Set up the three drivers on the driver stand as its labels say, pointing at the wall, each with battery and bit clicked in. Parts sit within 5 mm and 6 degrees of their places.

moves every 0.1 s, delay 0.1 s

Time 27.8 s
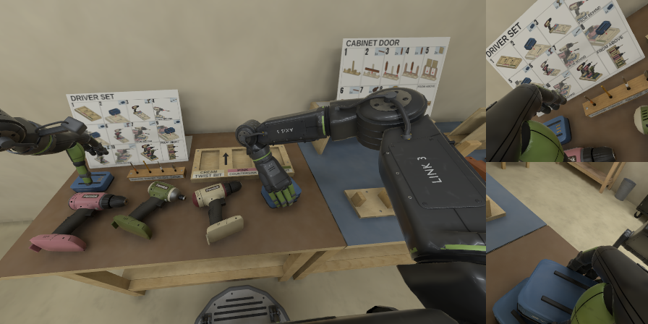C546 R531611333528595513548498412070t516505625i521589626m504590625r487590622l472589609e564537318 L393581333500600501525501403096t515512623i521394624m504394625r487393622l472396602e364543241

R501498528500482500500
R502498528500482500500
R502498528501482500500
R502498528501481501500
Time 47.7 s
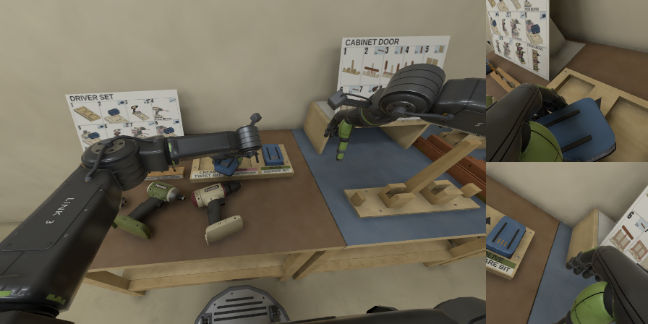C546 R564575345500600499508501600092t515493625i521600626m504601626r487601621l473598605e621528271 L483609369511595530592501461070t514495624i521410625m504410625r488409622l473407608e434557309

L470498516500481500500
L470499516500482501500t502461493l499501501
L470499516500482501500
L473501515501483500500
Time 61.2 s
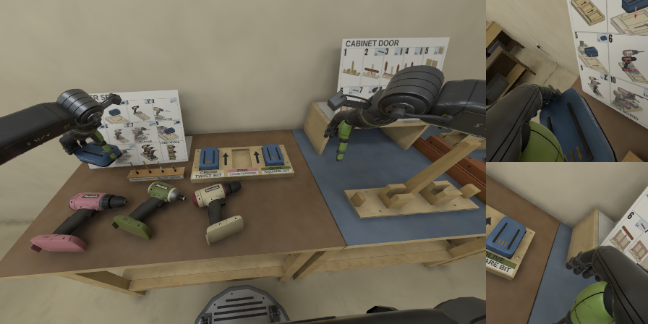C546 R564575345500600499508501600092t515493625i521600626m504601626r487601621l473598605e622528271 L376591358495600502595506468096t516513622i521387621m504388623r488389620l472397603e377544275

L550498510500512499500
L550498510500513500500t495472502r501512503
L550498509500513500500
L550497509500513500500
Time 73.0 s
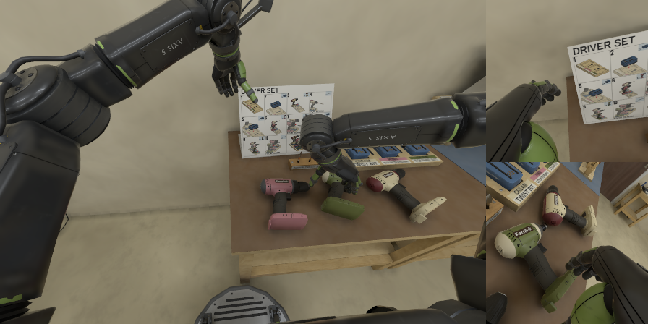C546 R563599328501600500600499500088t515495625i521598626m504598626r487599621l473599605e601525298 L498549370539592494539478410096t515528614i521379615m504378616r488378612l472385594e433525305

B500546500
B500542500
B500538500
B500532500
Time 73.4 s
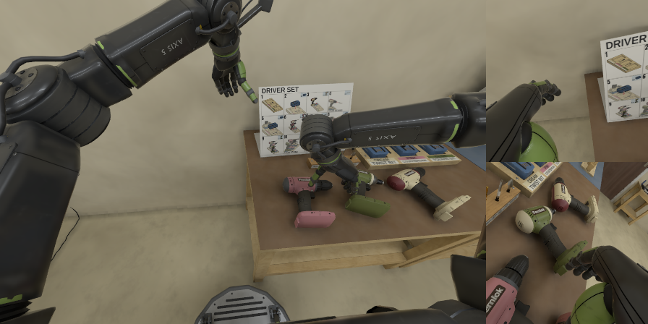C546 R563599328501600500600499500088t515495625i521598626m504598626r487599621l473599605e601525297 L498549370539592494539478410096t515528614i521379615m504378616r488378612l472385594e433525305

B500527500
B500522500
B500516500
B500510500
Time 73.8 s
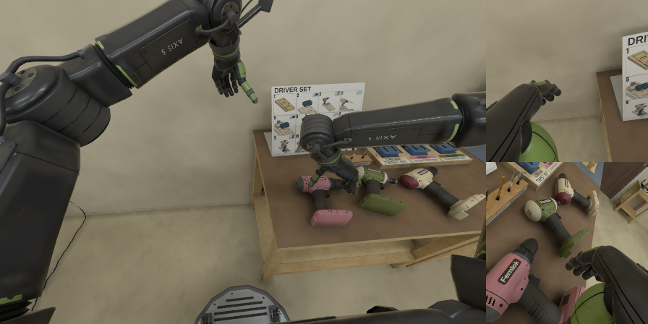C546 R563599328501600500600499500088t515495625i521598626m504598626r487599621l473599605e601525297 L498549371539592494539478410096t515528614i521379615m504378616r488378612l472385594e433525305

hold
hold
hold
hold
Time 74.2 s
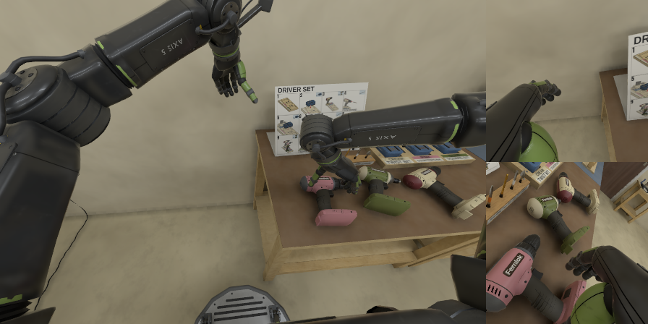C546 R563599328501600500600499500088t515495625i521598626m504598626r487599621l473599605e601525297 L498549371539592494539478410096t515528614i521379615m504378616r488378612l472385594e433525305

hold
hold
Lt500499500
Lt500497502i500503503m500502501r500500501
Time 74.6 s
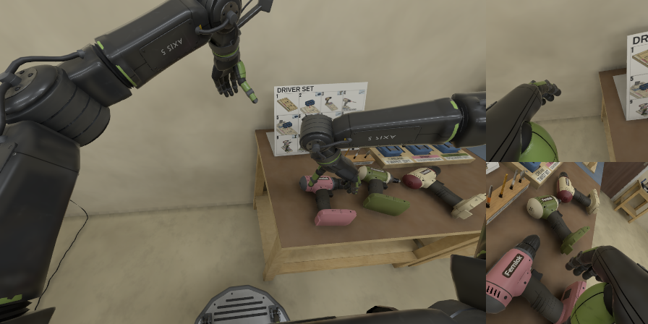C546 R563599328501600500600499500088t515495625i521598626m504598626r487599621l473599605e600525297 L498549370539592494539478410096t515528614i521379615m504378616r488378612l472385594e432525305

Lt502492505i500508506m500506504r500504503l499499499
Lt502488507i500515509m500511507r500508506l499503503
Lt501488507i500513507m500512508r500511507l500508506
Lt501491505i500508504m500510506l500508506
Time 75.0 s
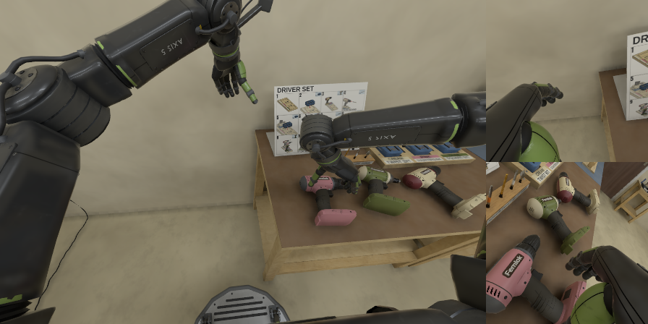C546 R563599328501600500600499500088t515495625i521598626m504598626r487599621l473599605e600525297 L498549370539592494539478410096t517521619i521386620m504384620r488382615l472386595e432525305

Lr500508504l500506505
Lt498498501l500504503
hold
R500502499t500504500i500496500m500496500r500495500l500499501 Lr500501501
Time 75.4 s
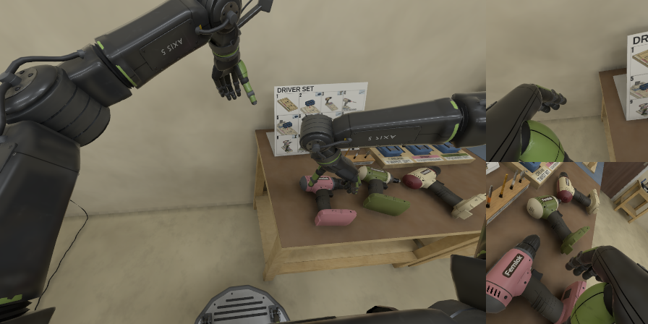C546 R563599328501600500600499500088t515495625i521598626m504598626r487599621l473599605e600525297 L498549370539592494539478410096t517512623i521394624m504394626r488392621l472395602e432525305

R502510499
R505520498m500496500r500495500l500498501
R509531498500499500500t500503500i500497500m500495500r500495500l500495502
R509536498t500503500i500497500r500495500l500495502
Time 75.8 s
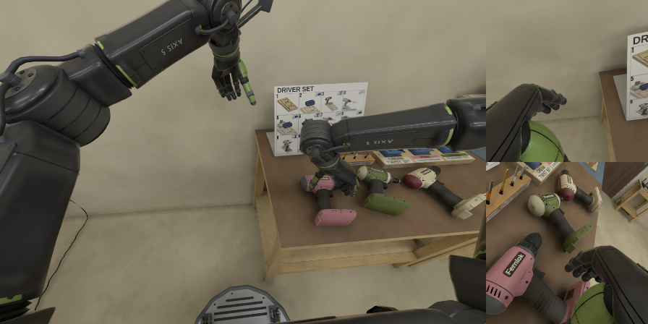C546 R564604328501600500600499500081t515499625i521594626m504595626r487594621l473597606e601528298 L498549371539592494539478410096t515512623i521394624m504394626r488393622l472396602e432525305

R506536498t500503500i500497500m500495500r500495500l500495502
R503533498t500503500i500497500m500495500r500495500l499494501
R500529499t500503500i500497500m500495500r500495500l499495500
R499523499t500503500i500497500m500495500r500495500
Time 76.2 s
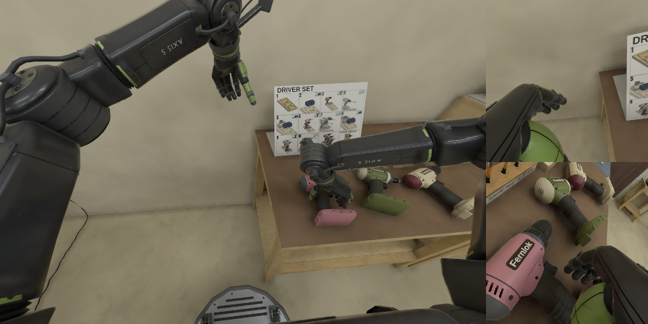C546 R567620328500600500600500501072t515503625i521591626m504589626r487588621l473589609e601536300 L498549370538592494539478410096t515512623i521394624m504394626r488393622l472396602e432525305

R499513499t500503500i500497500m500495500r500495500e495505505
R499505499t500503500i500497500m500495500r500495500l500497500
Rt500503500i500497500m500495500r500495500l500494500
Rt500503500i500497500m500495500r500495500
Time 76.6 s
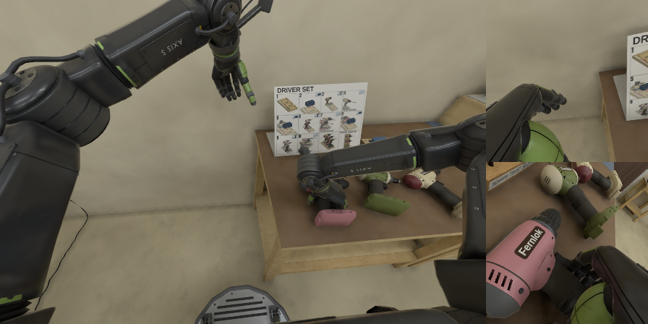C546 R567627328500600500600500501064t515506625i521587626m504583626r487582621l473585609e599539302 L498549370539592494539478410096t515512623i521394624m504394626r488393622l472396602e432525305

Rt500503500i500496500m500495500r500495500l499495500
Rt500504500m500494500r500495500l499495500
Ri500496500m500494500r500495500l499495500
Rt500504500i500496500m500494500r500495500l499495500
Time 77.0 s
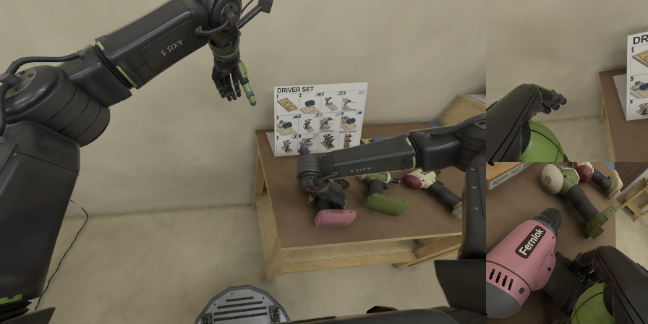C546 R567627328500600500600500502055t515510625i521583626m504576626r488576621l473578609e599539302 L498549370539592494539478410096t515512623i521394624m504394626r488393622l472396602e432525305

R499499498t500504500i500496500m500494500r500495500l499494500
Rt500505500i500495500m500494500r500495500l499495500
Rt500505500i500495500m500494500r500495500l499495500
Rt500505500i500494500m500494500r500495500l499495500
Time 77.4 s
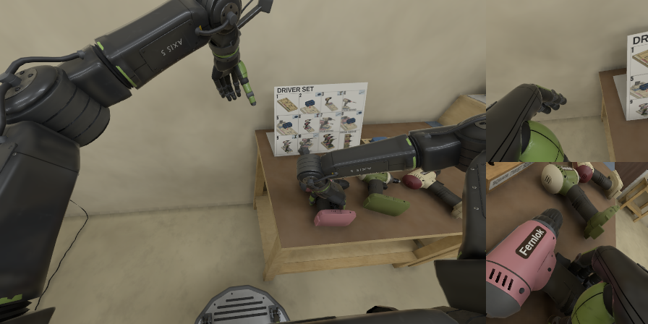C546 R567627328500600500600500502044t515514625i521578626m504569626r488570621l473571609e599539302 L498549370539592494539478410096t515512623i521394624m504394626r488393622l472396602e432525305

Rt500506500i500494500m500494500r500495500l499495500
Rt500506500i500494500m500494500r500495500l499495500
Rt500506500i500493500m500494500r500495500l499495500
Rt500507500i500493500m500494500r500495500l499495500
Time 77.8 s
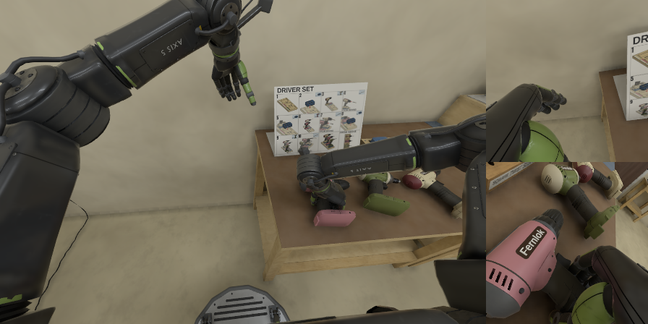C546 R567627328500600499600500502031t515521625i521571626m504561626r488564621l473566609e599539302 L498549370539592494539478410096t515512623i521394624m504394626r488393622l472396602e432525305

Rt500501500i500493500m500494500r500495500l499495500
Ri500498499m500496499r500495500l499495500
Rt501518495i500491497m500496497r500496500l499495500
Rt503536487i499484494m500493495l499497501
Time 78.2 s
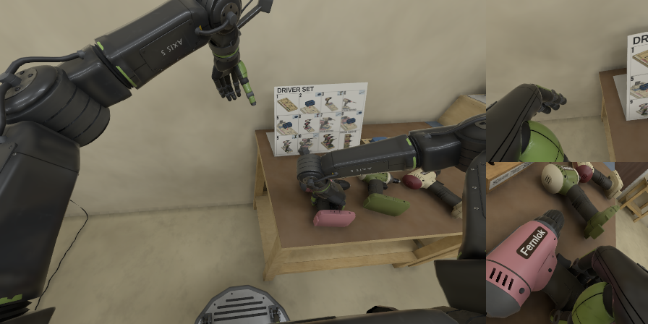C546 R567627328500600499600500502025t515521625i521565626m504556626r488558622l473561609e599539302 L498549370539592494539478410096t515512623i521394624m504394626r488393622l472396602e432525305

Rt506549477i499477491m501489494
Rt505545479i499477491l500497499
Rt504541481i500476491r501493497l500495498
R500497499501500500500t503539482r501492497
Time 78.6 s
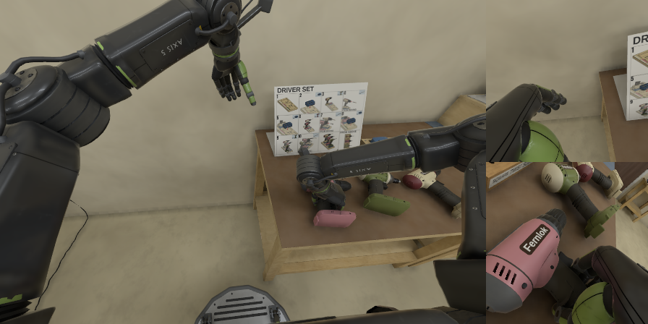C546 R567627328501600499600500502016t517529623i520564625m505555624r487556622l473560610e599539302 L498549370539592494539478410096t515512623i521394624m504394626r488393622l472396602e432525305

R500496500r501493497l500496499 Lt500495502i500504502r500505500l500503502
R499491500t502540481r501495498l498496499 L498499498t500490503i500506502m500501500
R499484500 L497499497t500496501i500504501m500505500
R499474499 L497499496500499500500t500492502i500503501m500502500
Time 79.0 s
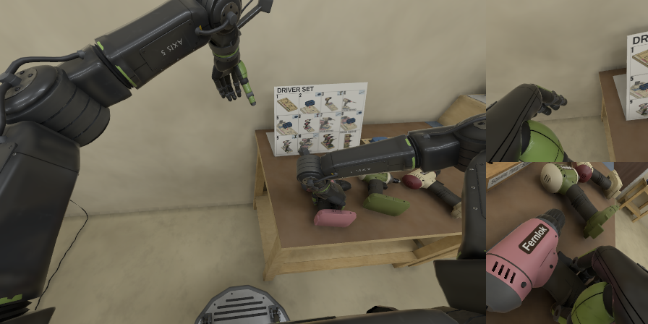C546 R567627328500600499600500501016t518528623i523564625m505554625r488554621l475560609e599539302 L498549370538592494539478410096t515508624i521398625m504394626r488397622l472398603e432525305

R498462499 L497499496t500484502i500506501m500504500
R495459500504499500500 L497498496t500476503i500509502m500504501
R490462503508499501500 Lt500482501i500507501
R484467505512498501500 Lt500516497i500493498m500500499
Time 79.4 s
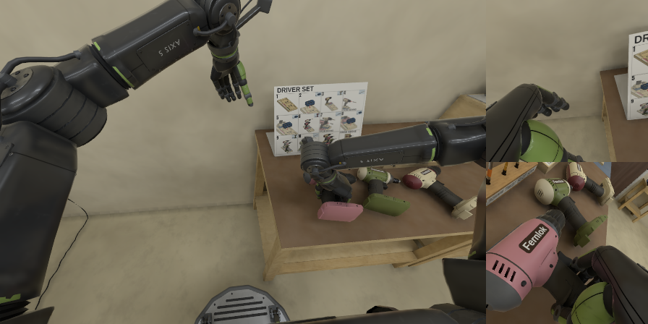C546 R566613328499600501600501502017t518528623i523564625m505554625r488554621l475560609e602532298 L497549369538592495540478411070t515488628i521407628m504400626r488398622l472399604e430525305

R479469508515497502500
R476470508518496503500e493486500 Lm500498499
R474471508519497504500e490488502
R473474508519497504500t500540481e489489504
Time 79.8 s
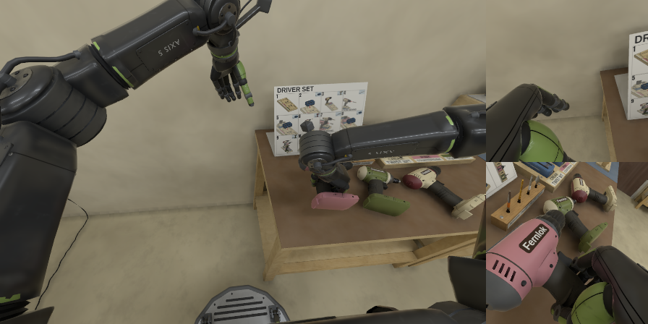C546 R558603332494598520600504506017t518528623i523565625m505554625r488554621l475560609e601528297 L497549369538592494540478411089t515505625i521404627m504399625r488398622l472399604e430525304

R472477509519496504500e485492507
R469482509518496504500e480494511
R467487509518496504500e476497515
R466490510519496503500e472499517
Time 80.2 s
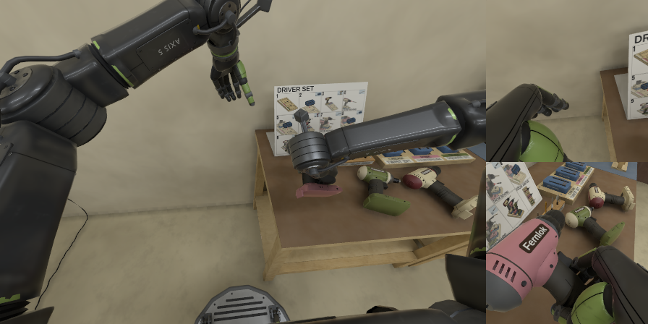C546 R546595337486589544599509513016t518528623i523564625m505554625r488554621l475560609e595524301 L497549369538592494539478411092t515508624i521404627m504398625r488398622l472399604e431525305

R466491510519497503500e470500517
R466492509518497504500e468502516
R466491509518496504500 L499498498
R465492509519496504500
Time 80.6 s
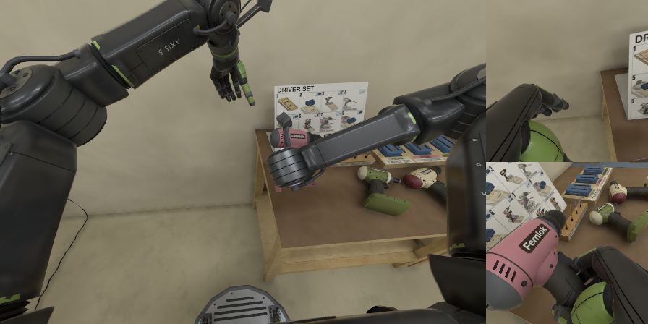C546 R531592343478573564597511521016t517528623i523564625m505554625r488554621l475560609e583524308 L498549369538592494539478411092t515508624i521404627m504398625r488398622l472399604e431525304

R465492510519497504500t500540482m500491495r500494497l497495499
R465492510518497503500
R466492511518496503500e458501508
R466492511518496503500e456497505
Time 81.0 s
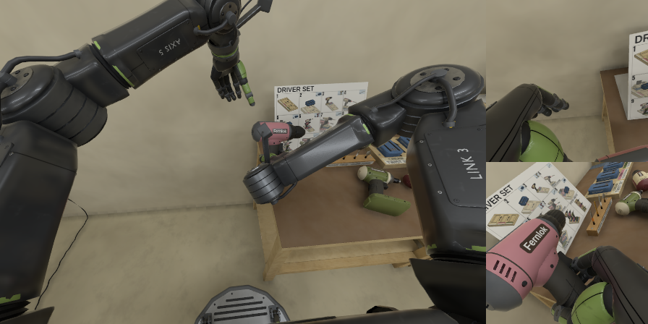C546 R516589349470552580595511529017t517528623i523564625m505554624r488554621l474559609e568528314 L498549369538592494539478411092t515508624i521404627m504398625r488398622l472399604e431525304

R469490512516497503500e465502504
R475487515512498502500e476502502
R483484518509498501500e487498500
R491484516t499540482i497476491m500492496r501495498l498494499e496494498
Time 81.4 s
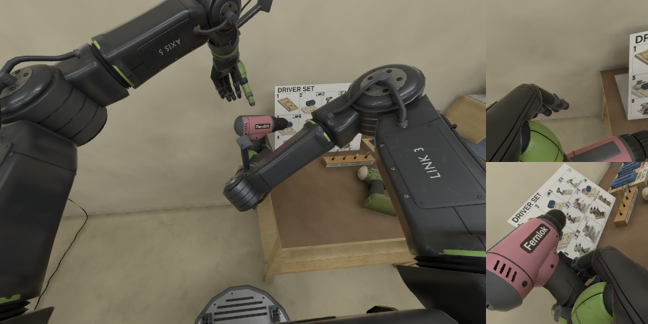C546 R503586356464532588593509535016t517528623i523564625m505554624r487553621l474559609e554528316 L498549369539592494539478411092t515508624i521404627m504398625r488398622l472399604e432525304

R497487510e501494498
R500491503i497475490l499494498e500496498
hold
Rt500538483m500491496l502496499
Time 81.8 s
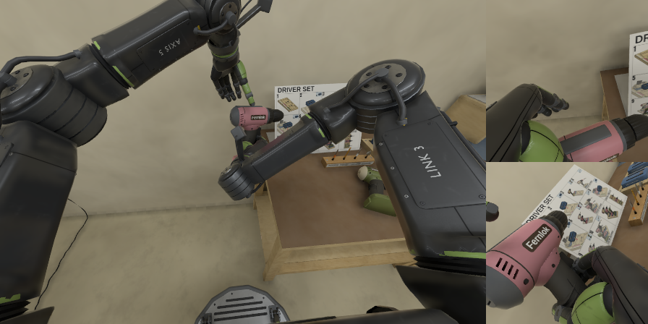C546 R500582361462528588593508537016t516529623i519565625m505554624r487553621l472558609e553526315 L498549369539592494539478411092t515508624i521404627m504398625r488398622l472399604e431525304

hold
R500496499t500536484i505473490r501497498l504497499
hold
L500499498
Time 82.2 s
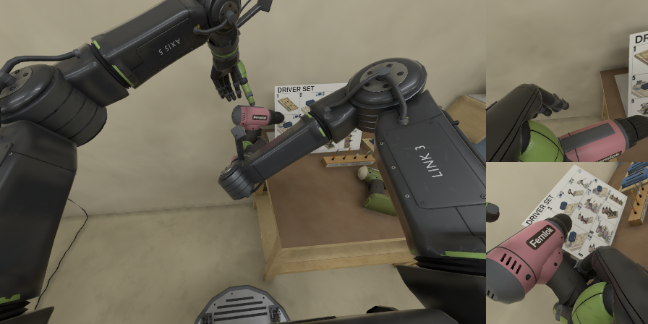C546 R500582361462528588593508537016t516530622i518566625m505555625r488553621l472557609e553526315 L498549369539592494539478411092t515508624i521404627m504398625r488398622l472399604e431525304

Rt500537484i500474490r501494497 L500499497
hold
hold
L504504499498500502500t500498500i500494498m500503500r500502500l500502501
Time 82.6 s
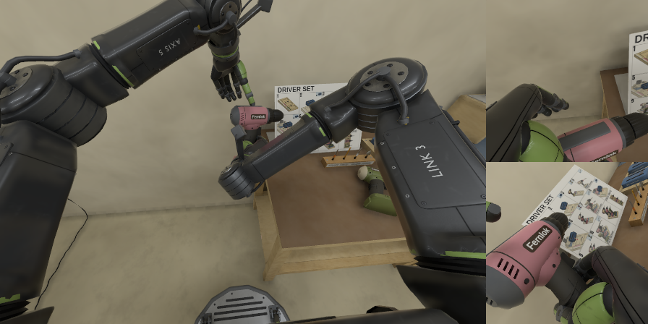C546 R500582361462528588593508537015t515530622i516565624m505554625r488553620l472557609e553526315 L498549369538592494539478411092t515508624i521404627m504398625r488398622l472399604e431525304

L509509499496500504500t500495500i500504498m500505500r500505500l500504502
L514516498495500506500t500495500m500505500
Rt500536485i504473490r500496498l504496498 L516520498495499507500t500495500m500505500r500505500
L514523496496499505500t500495500m500505500r500505500l500502501e520501501
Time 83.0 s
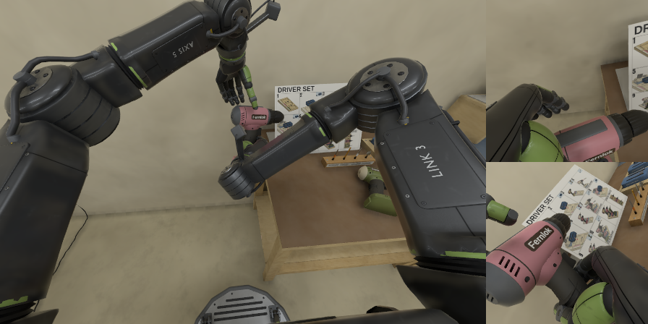C546 R500582361462528588593508537015t515530622i515565624m504554625r488553620l471557609e553526315 L501553369534594490541476412084t515503624i520407626m504403625r488402622l472402606e438525305

L510522495498500502500t500490501i500503501l500504502e509502501
R499496498501500498500l504498499 L505517496t500498500i501500500l500502501
L503513496500500500500l500502501
L501506497
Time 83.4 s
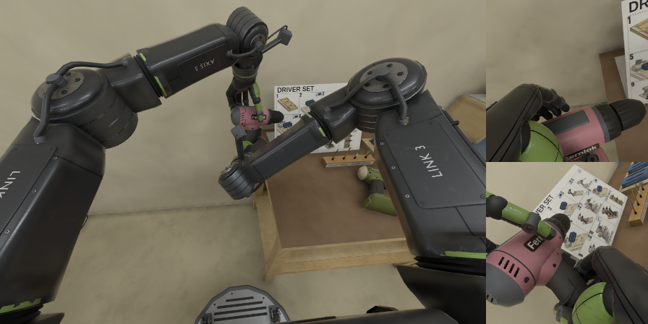C546 R500582361462528588593508537015t515530622i516565624m504554625r488553620l472557608e552526315 L506563368529595486542474413073t515496625i521409626m504407625r488407622l472405607e442527306

hold
L500498498
hold
Rt500536485i504472490l503498499 Lt500496500i500507500m500505500r500505500l500504502
L499499498499501500500
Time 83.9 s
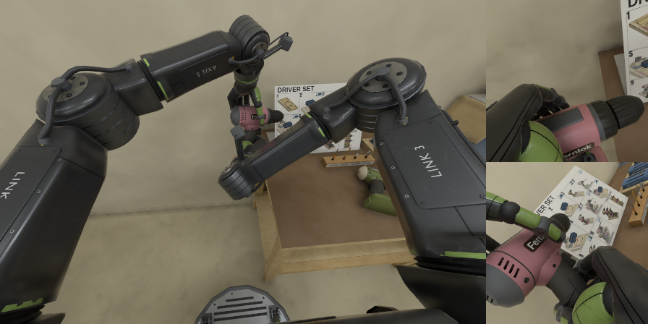C546 R500582361463528588593507537015t514530622i516565624m504554625r488553620l472557608e552526315 L506565368529595486542474413076t515498625i521408625m504407625r488407622l472406607e442528306

Lt500496500i500506500m500505500r500505500
Ri499477491l501496499 Lt500496500i500506500m500505500r500505500l500506501
Rt502538484i497479492r501496498l499496499 L500498498t500496500i500506500m500505500r500505500l500506500
Lt500496500i500506500m500505500r500505500l500505500
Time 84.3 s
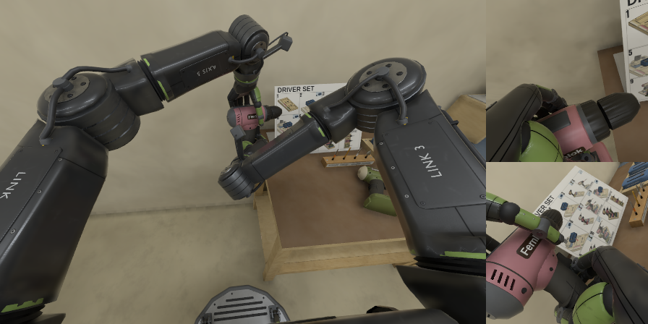C546 R500582361463528588593507537015t513528623i523563625m505553624r488554620l475561609e552526315 L506565368529594485542473413065t515494625i521416625m504413625r488413622l473411609e443528306

Lt500496500i500505500m500505500r500505500l500504500
Rt503536485i501476491l501495498 Lt500496500i500505500m500505500r500505500l500505500
Lt500496500i500505500m500505500r500505500l500505500
Lt500496500i500499500m500505500r500505500l500505500
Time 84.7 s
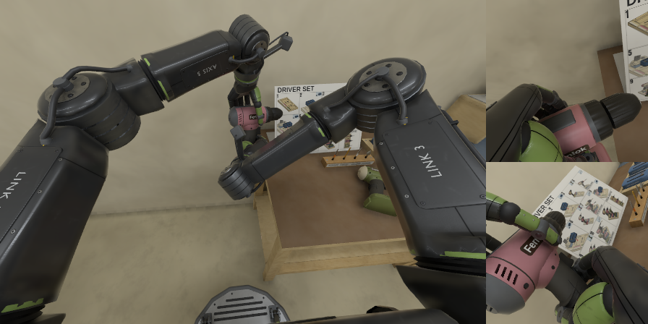C546 R500582361463528589593507537015t513529623i521564625m505554625r488554620l473560608e552526315 L506565368529594485542473413052t515489625i521423625m504421625r488420622l473419609e443528306

Rt503537485i498478492l499495499 Lt500501500m500505500r500505500l500505500
Lt500501500m500505500r500505500l500505500
Lm500502500r500505500l500505500
Lt501482498i499509499m500504499l500501500
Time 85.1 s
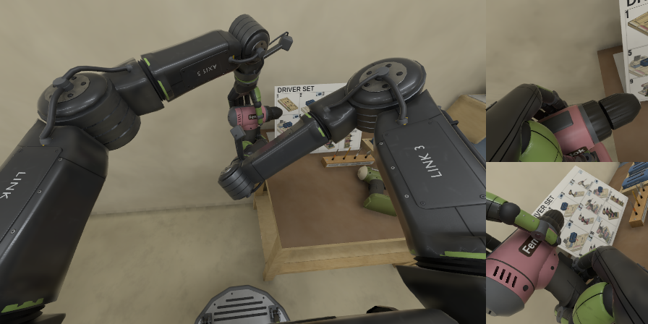C546 R500582361463528589593507537015t513529623i521564624m505554625r488554620l474561609e552526315 L506565368529594485542473413051t515488625i521421625m504425625r488425622l473424609e443528306

R500497498t504536485i499477491l500494498 Lt503464492i499518497m500508498l500502500
Lt504453484i499524494m500512496r500507498l500503500
Lr500508498
Lt504454483i499526493m500516495l500504500
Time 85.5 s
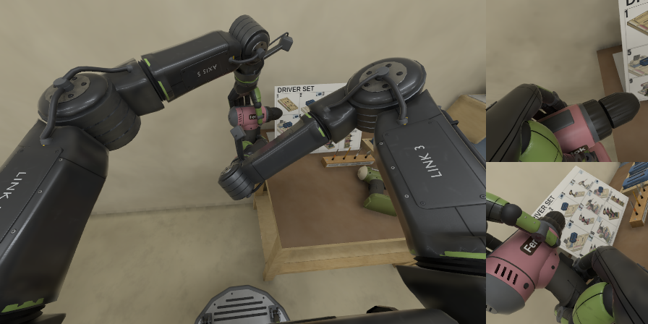C546 R500582361462528588593507537015t513529623i519564624m505554624r488554620l473560608e552526315 L507565368529594484541473413045t516484624i521424625m504426625r488428622l473425609e443528306

Rt504536485i501476491 Ll500504500
R500499498500501501500t503528491i501481494m500494497r500497499l500497499 Lt503455483i500527493
Rt501510498i501493499m500498499r500499500l500499500 Ll500504500
Rt500499500i500501500m500501500r500501500l500501500
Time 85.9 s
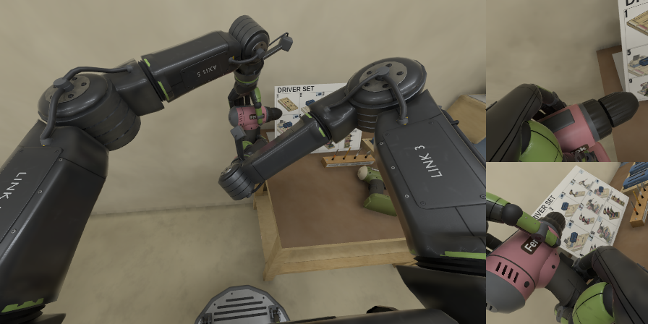C546 R500582361462527588592508537015t514529623i519564624m505554624r488553620l473559608e553526315 L507565368529594484541473413044t516484625i520424625m503427625r487429622l473426609e443528306

Rt500498500i499503500m500503500r500503500l500503500
Rt500496500i499504500m500505500r500505500l500503500
R500498498t501484500i500517500m501528500r499522501l499519501
Rt501471501i502533499m500537499r500537500l499529500 L499496499500500500500
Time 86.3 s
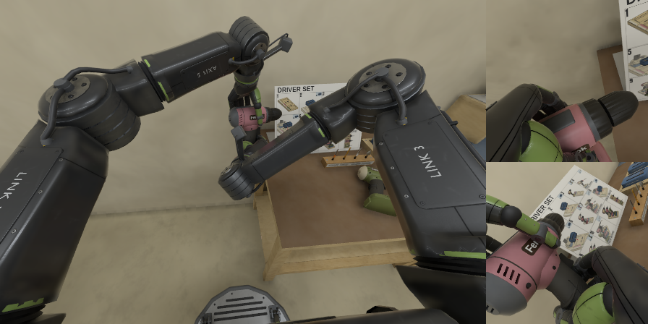C546 R500582361463527589593508537022t513526623i518568625m505557625r488557621l473562608e553526315 L506566368529594485541473413044t517484625i521424625m503427625r487429621l472427609e443528306

Rt501477501i503535497m500530499r500531501l499529498 Lt501454482i499526493m501514495r501507498l501504500
Ri504530495m499516499r501517500l501515497 L499495498
Rt501497500i504515496m499504500r500506500l501506498
Ri501493502m499501501
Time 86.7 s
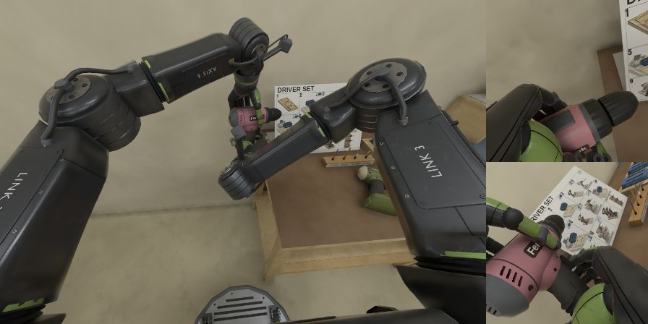C546 R500581361463527589593508536083t514501624i521605623m505592624r488591622l472593608e553526315 L506566368529594485541473413044t516484625i520424625m503427625r488429621l472428609e443528306

Ri499484504m500500501
hold
Ri499493501 Lt500454482
Ri500496501
